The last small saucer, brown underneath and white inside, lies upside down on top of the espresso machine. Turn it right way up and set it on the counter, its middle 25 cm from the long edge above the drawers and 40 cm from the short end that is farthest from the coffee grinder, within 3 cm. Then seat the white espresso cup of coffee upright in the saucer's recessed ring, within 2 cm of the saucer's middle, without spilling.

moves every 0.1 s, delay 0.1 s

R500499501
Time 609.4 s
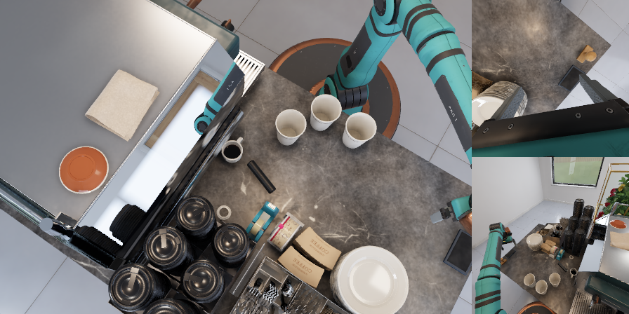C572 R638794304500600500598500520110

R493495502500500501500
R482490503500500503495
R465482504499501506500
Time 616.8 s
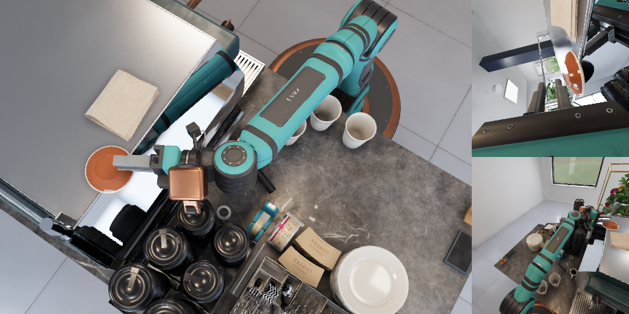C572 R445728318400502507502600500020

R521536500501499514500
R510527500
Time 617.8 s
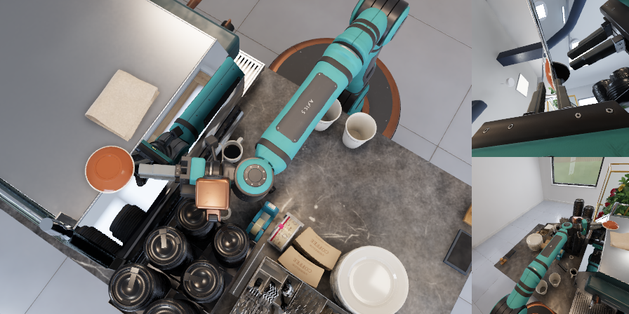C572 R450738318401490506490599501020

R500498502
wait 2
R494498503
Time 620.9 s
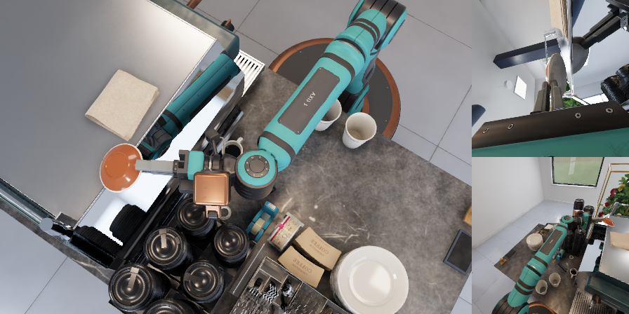C572 R459725317400503508502600496005

R578490498492502476500
R576497498492502475500
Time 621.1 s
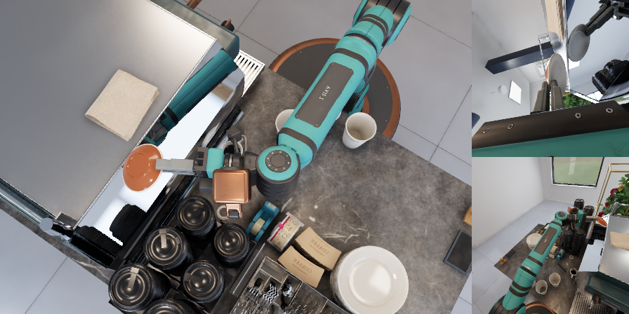C572 R467724316401512509511599493005

R573503500491502474500
R567513502491502474500
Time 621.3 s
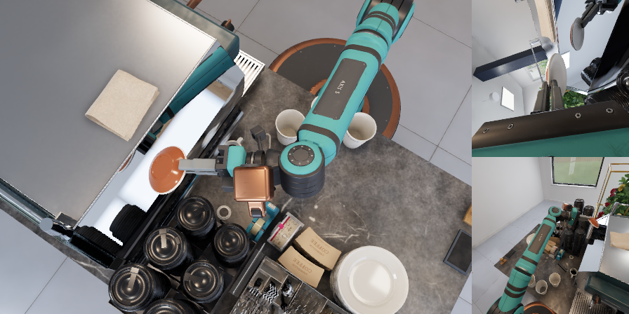C572 R479724316404525509524596488005

R561521504491502473500
R554530506491502473500
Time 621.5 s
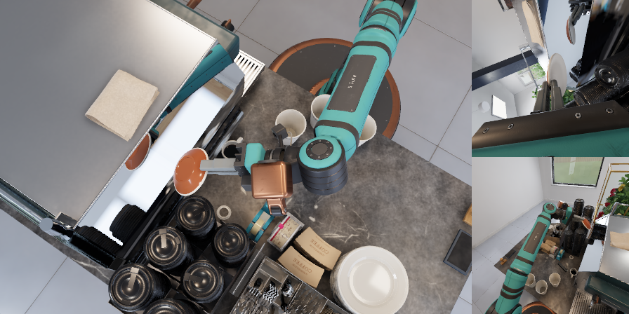C572 R488727316408539508537591483005

R549536507492502473500
R544541508492502473500
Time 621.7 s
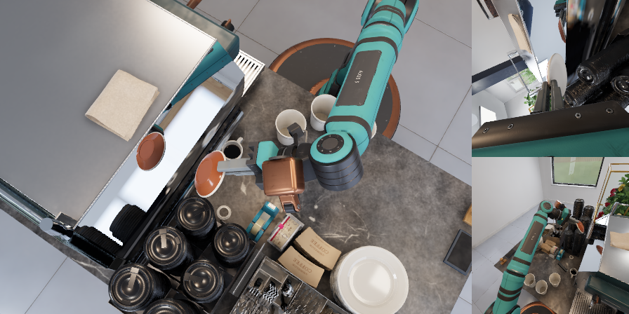C572 R496732317415552507549584479005

R542544509491503473500
R540546509491503473500
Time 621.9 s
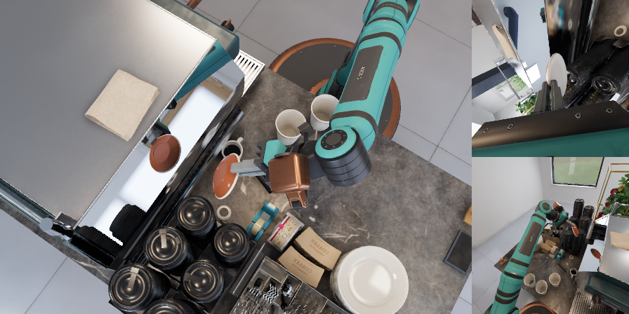C572 R502739318423563505560576475005

R540547509491503473500
R540547509491503473500
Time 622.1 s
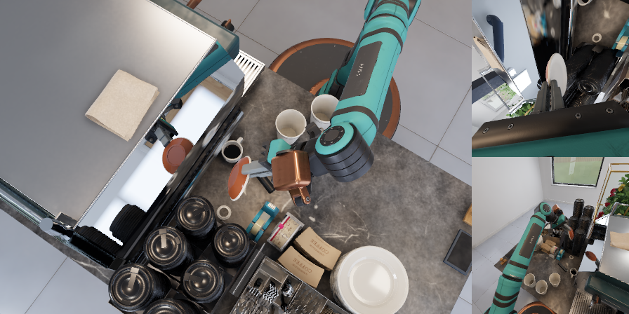C572 R508746319432573503570566471005

R540546509491503473500
R541545508491502473500
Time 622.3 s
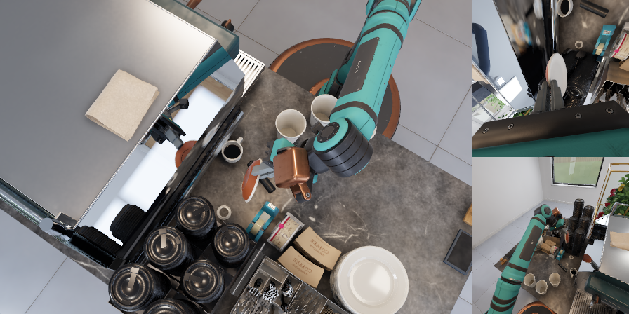C572 R514754320443582500577554467005

R541544508491502473500
R541543508491502473500
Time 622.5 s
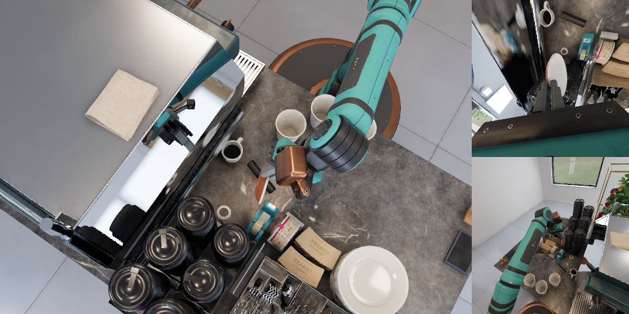C572 R520761321455589497584541464005

R541544508491503473500
R541543508491503473500
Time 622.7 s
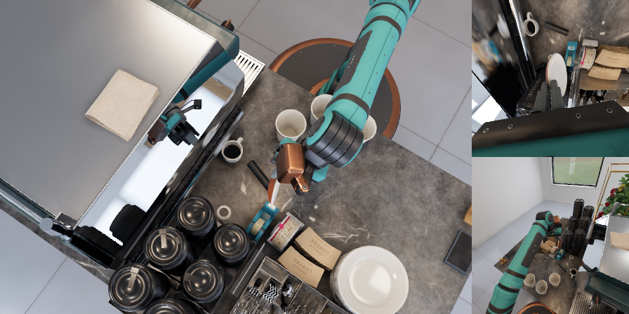C572 R528769322471595492589523460005

R541543508491503474500
R541542508491502474500
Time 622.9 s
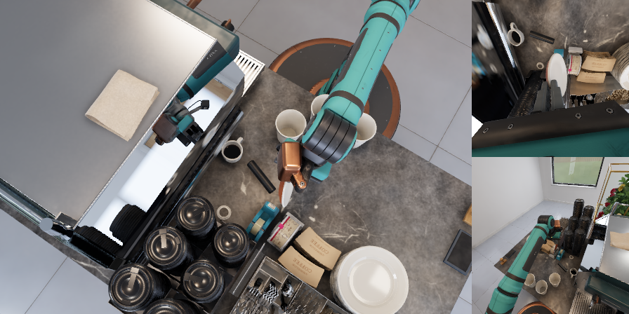C572 R533774323481598489590513459005

R541542508491502474500
R541541508491502473500
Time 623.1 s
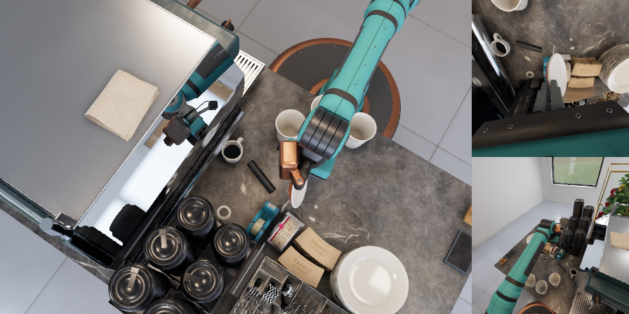C572 R540782324497598483590495458005

R541540508491503473500
R541540508491503473500
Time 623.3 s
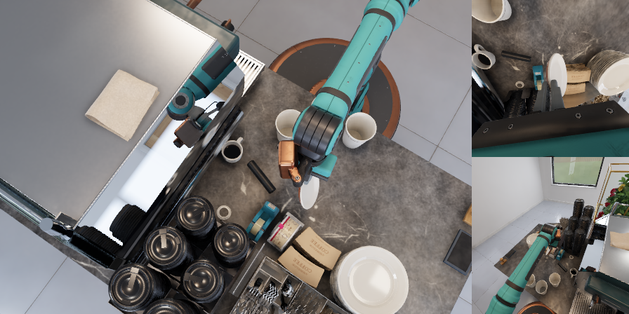C572 R545787325508598479589484457005

R541540508491503473500
R540540508491502473500
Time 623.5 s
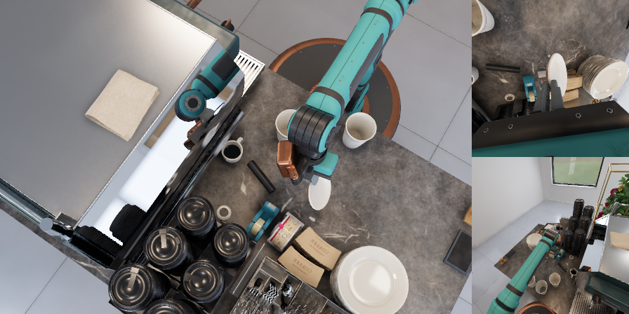C572 R551793325521594475585470457005

R540540508491502473500
R538542507491502474500
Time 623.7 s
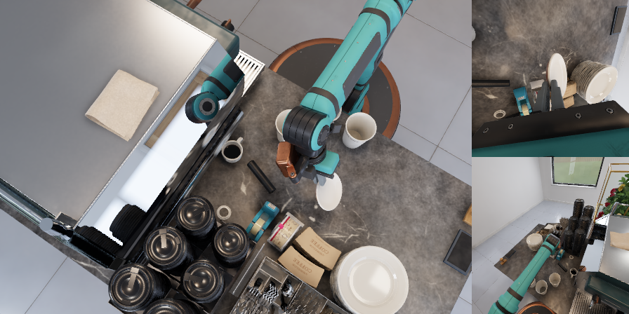C572 R558800326534589470579456458005

R536546507492503474500
R528552506493502477500
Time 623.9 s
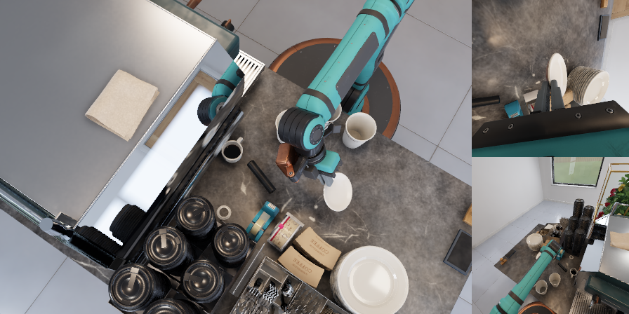C572 R563806327545582466572444459005

R520556504494502480500
R512559502495501484500
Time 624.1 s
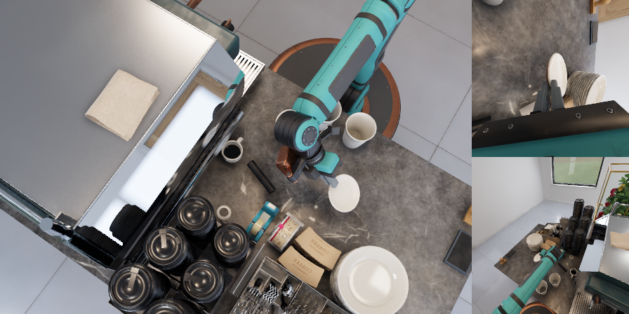C572 R567815328554575462564434461005

R507559501496501488500
R503550501497501492500
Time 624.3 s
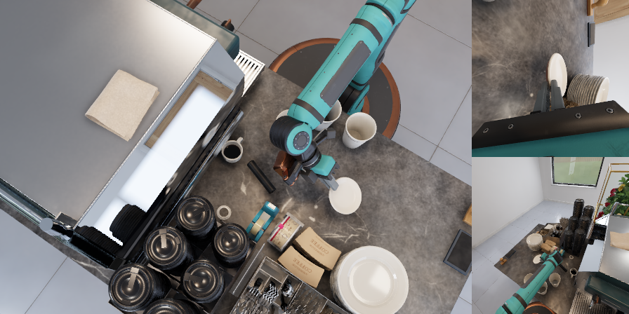C572 R569824328560570460559428462005

R501538502
R500526502
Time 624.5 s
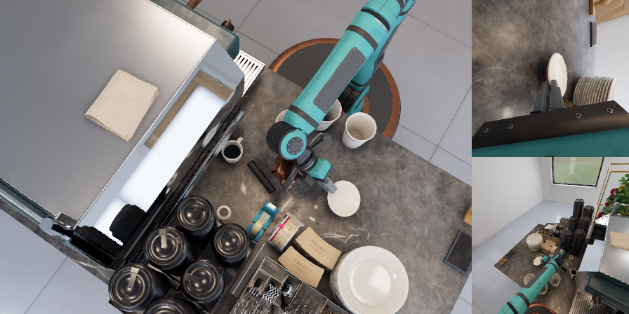C572 R569832328562567459556426463005

R500518502
R501512501
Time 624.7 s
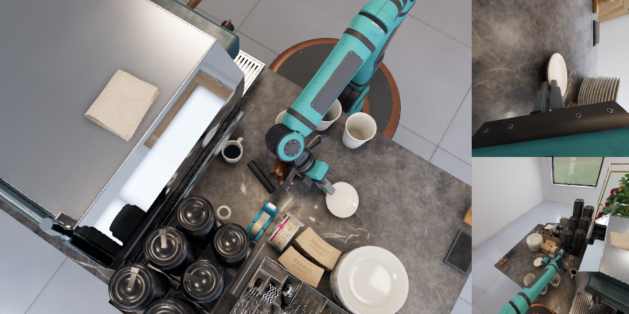C572 R569835328562566458555425464005

R501510501
hold
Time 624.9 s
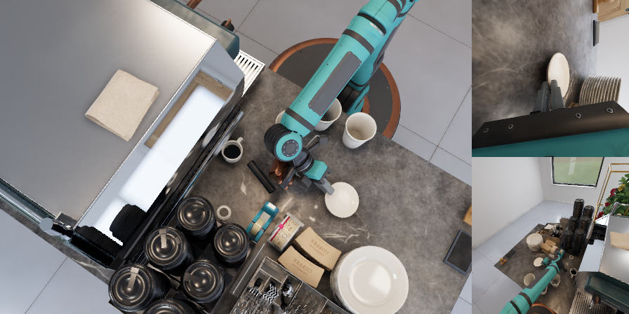C572 R568836328563565458554424464006

hold
hold
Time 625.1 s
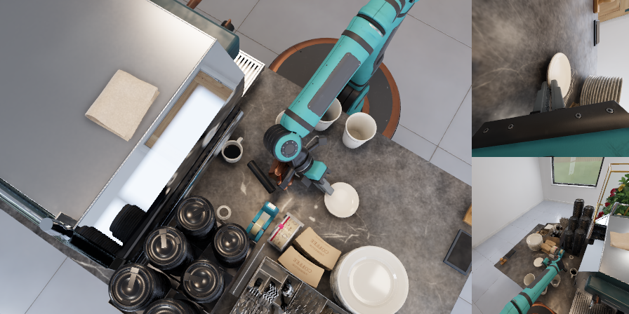C572 R568836328563565458554424464006

hold
R502502500501500502510
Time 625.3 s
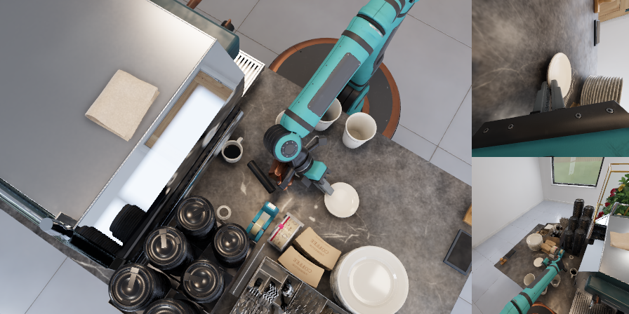C572 R568836328563565458554424464010

R502501500501500502508
R499496502
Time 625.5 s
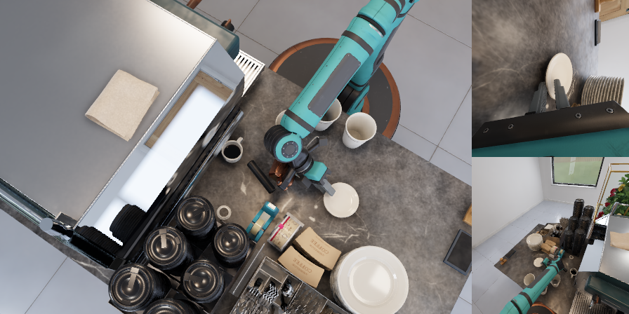C572 R569837328562566458555425463014

R495491505501499501504
R488485509502497503500
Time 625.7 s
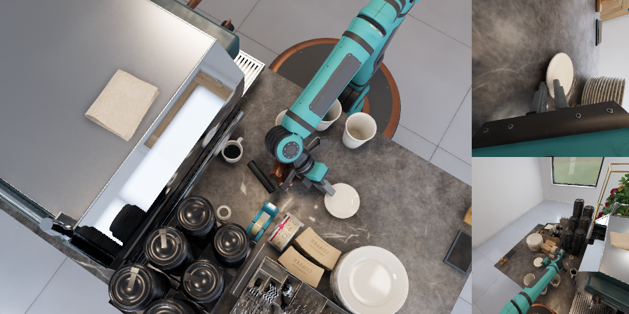C572 R568836328562566459555425463018

R481481511503493505507
R477478512504487509500
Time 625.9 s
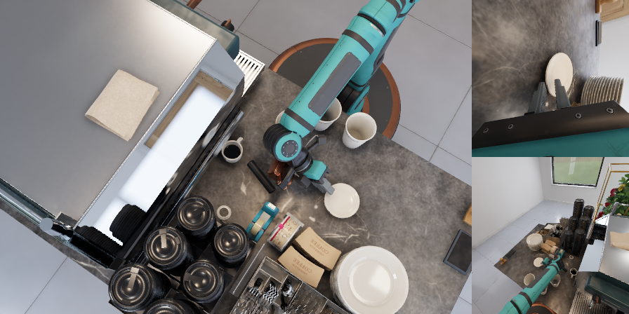C572 R565833330562569462559428464025

R475480511506482511507
R475481510507479513500
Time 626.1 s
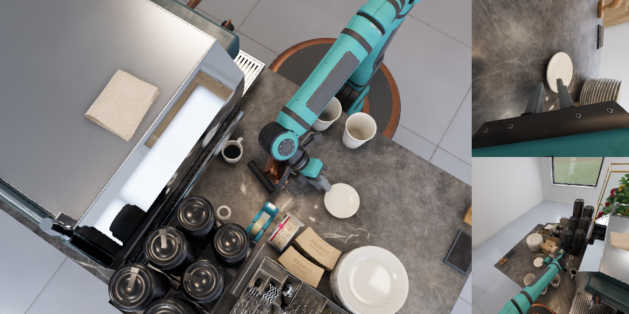C572 R562831331561572468564431467032

R475483509508478514508
R475483509508477514500
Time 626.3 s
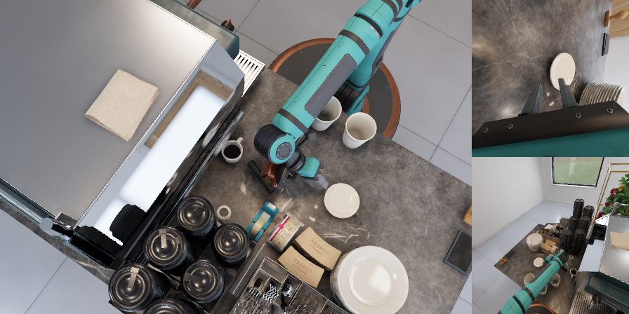C572 R558828332559578477572437472040

R475484510508477514507
R475486510507477514500
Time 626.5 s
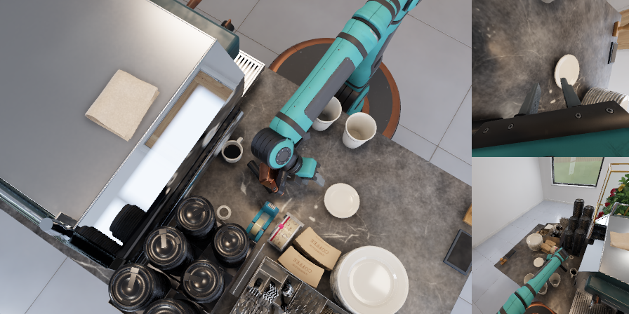C572 R554826334555583488580444479047

R475488511507477514507
R474490512507477514500
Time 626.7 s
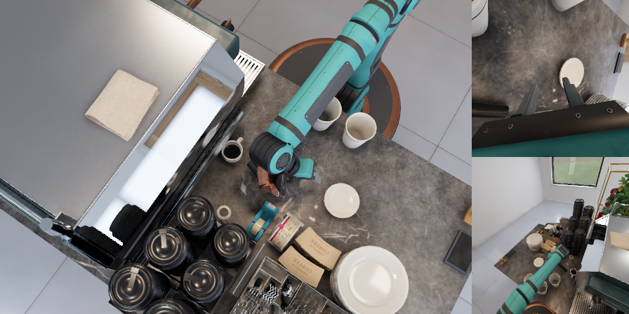C572 R550824336548588499587452489054

R473492513508477514507
R473494514508477514500
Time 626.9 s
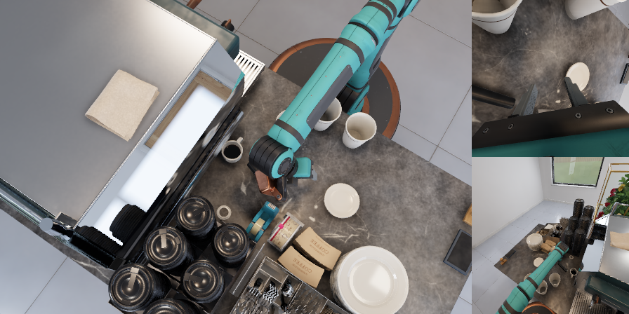C572 R546823337543590506590457496061

R473495515508477515508
R472497515508477515500
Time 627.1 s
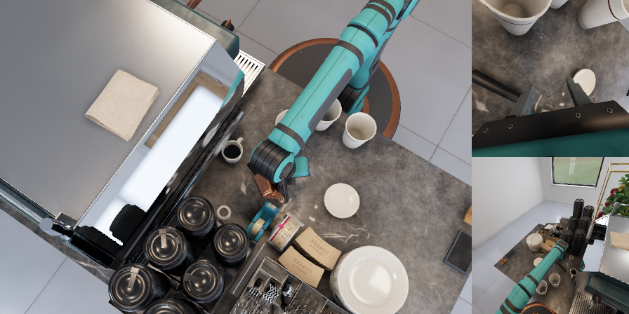C572 R542822339535593515593464505069

R472497516508477515507
R472497516508477514500
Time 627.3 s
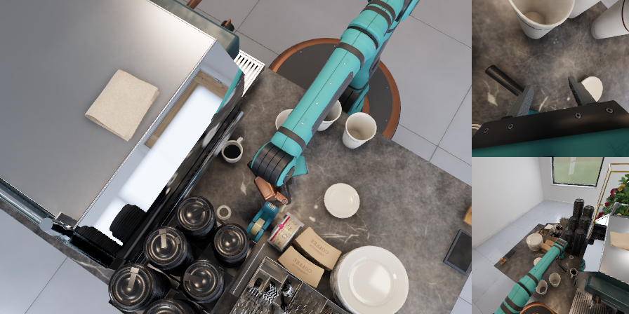C572 R538822341525594522594471515076

R472496515508477514507
R471496514508477514500
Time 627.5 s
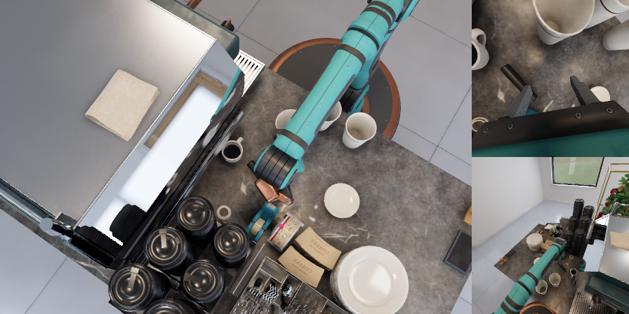C572 R534822343515595529594477526083

R471496514507477515507
R470496514507477515500
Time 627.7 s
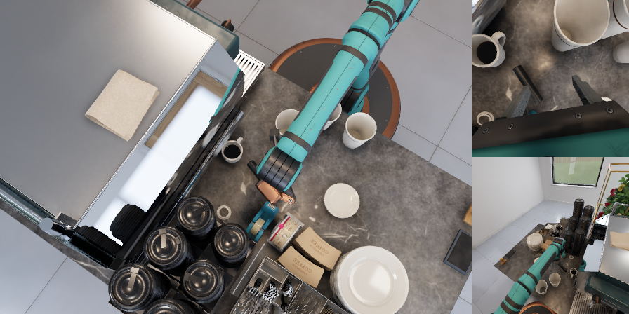C572 R529822345505594534592482536090

R471495514507477515507
R471495513508477515500
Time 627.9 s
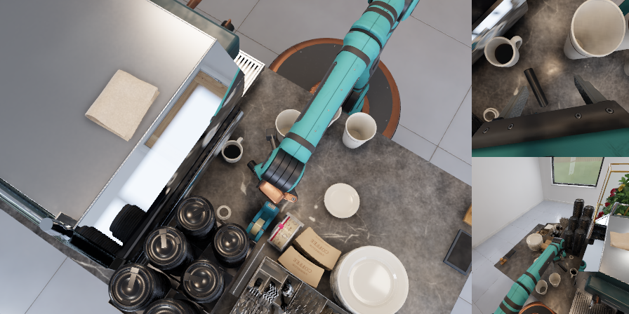C572 R524821348493593537588488546097

R471495512508477515507
R471496512508477515500
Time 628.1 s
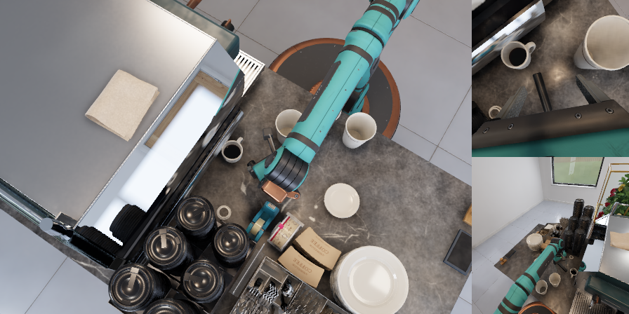C572 R520821349482590539582492556104

R471495512508477515506
R470498512507477515500
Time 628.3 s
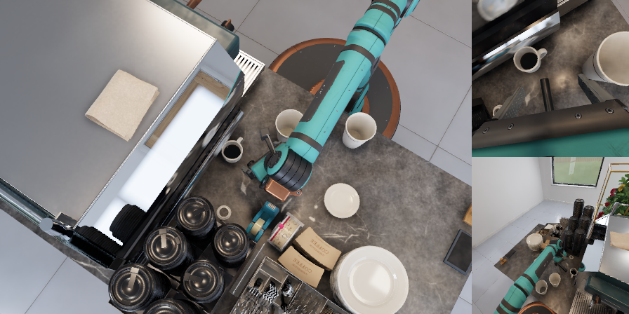C572 R514820351467586540573496568110

R471501512507478514500
R474507512506480512500
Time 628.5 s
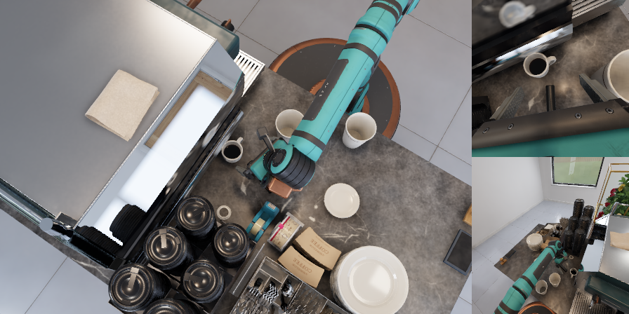C572 R511820353459582539567498574110

R479511511505484510500
R486510508
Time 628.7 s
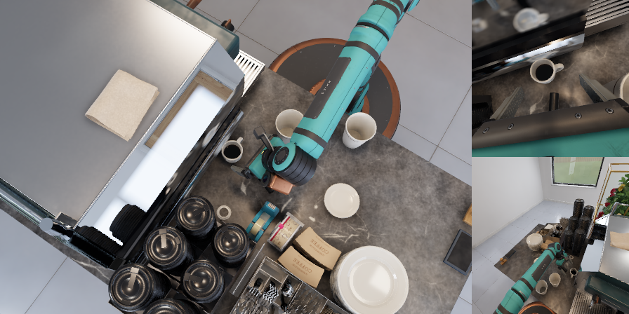C572 R507822354451579537560499580110

hold
R498502503501498502500
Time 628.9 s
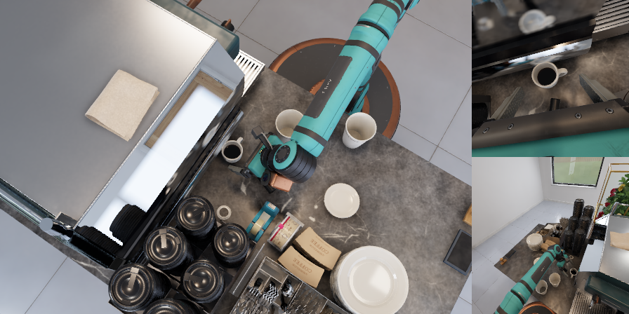C572 R505823355447577536557500582110

hold
hold
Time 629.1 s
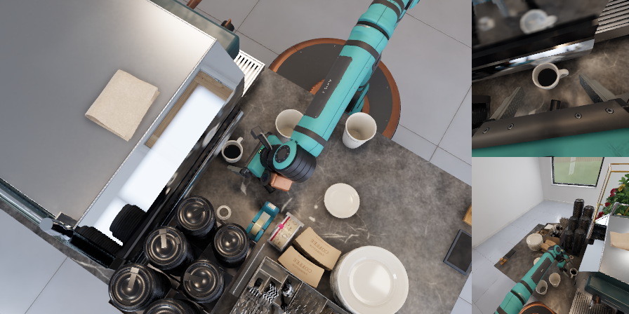C572 R505824355446576536556500583110

R501499501500500500500
hold
hold
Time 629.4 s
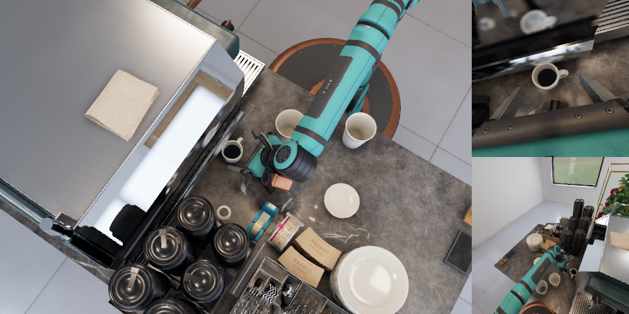C572 R505824355446576536556500583110

hold
R500499500
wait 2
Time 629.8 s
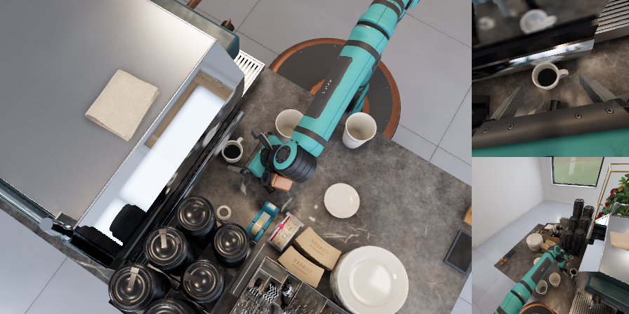C572 R505824355446576536556500583110

R495507505
R490515509500500500494
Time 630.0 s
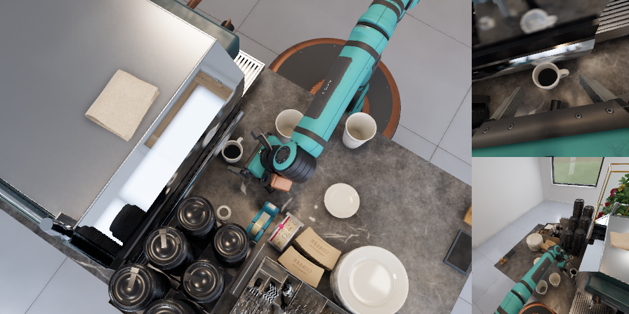C572 R505824355446576536556500583110

R485521513
R484523514500500500493
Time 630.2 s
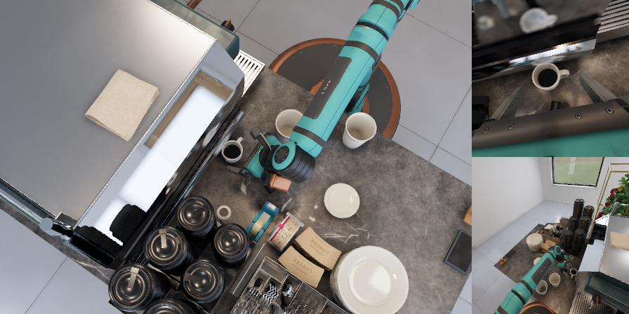C572 R503826356447576537556500583104

R486518512
R490513509
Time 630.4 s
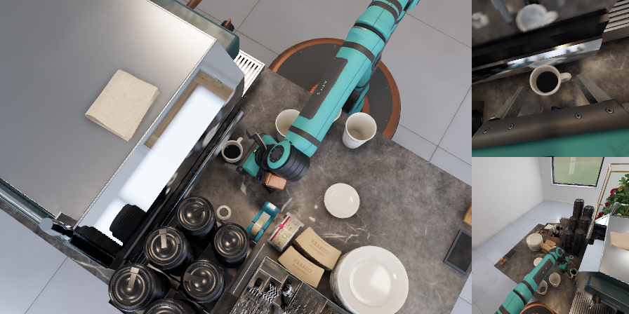C572 R500830358447576537556499583100

R494507506
R498503503
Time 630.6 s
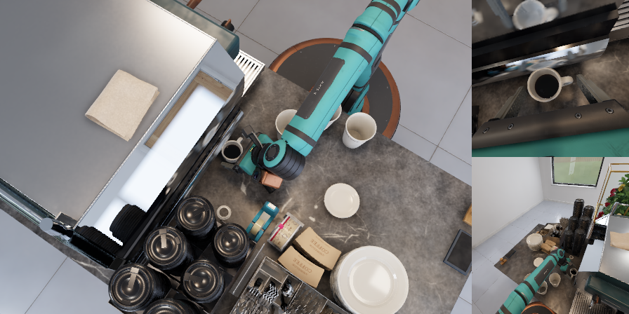C572 R499832360447576537556499583100

hold
hold
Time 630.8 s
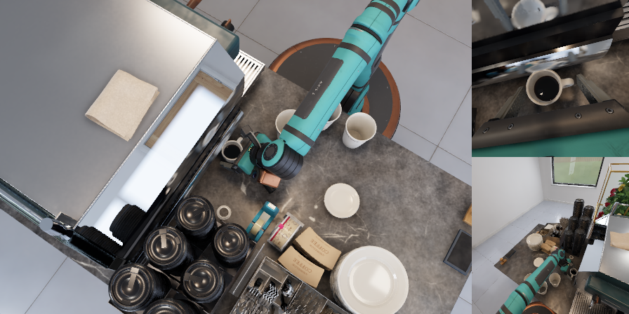C572 R498833360447576537556500583100

R501499501499500500474
hold
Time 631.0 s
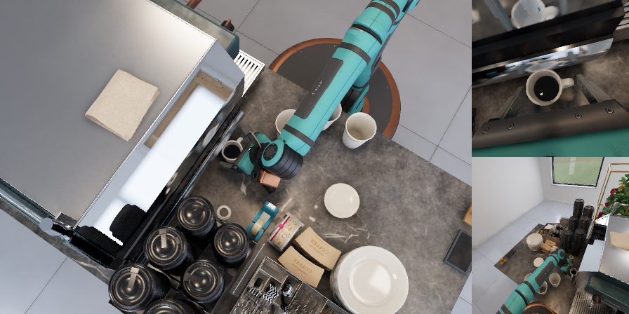C572 R498833360447576536556500583098

hold
hold
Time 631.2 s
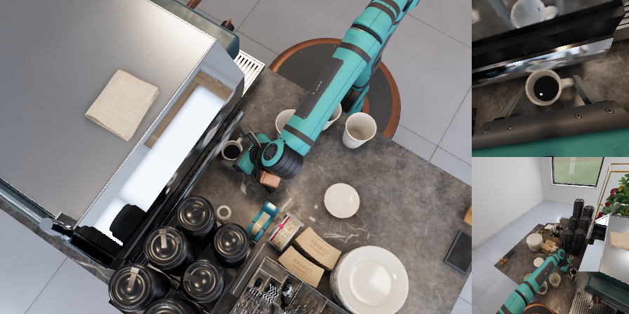C572 R498833360447576536556500583083

hold
hold
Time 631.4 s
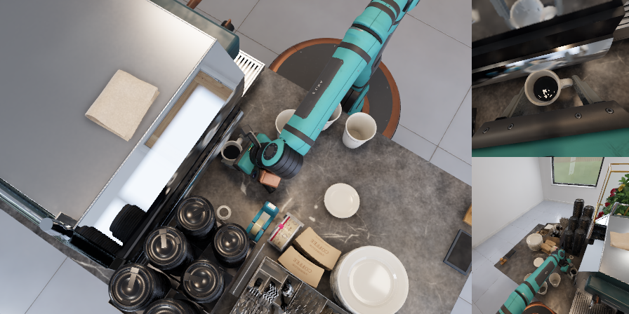C572 R498833360447576536556500583083

hold
R502498500
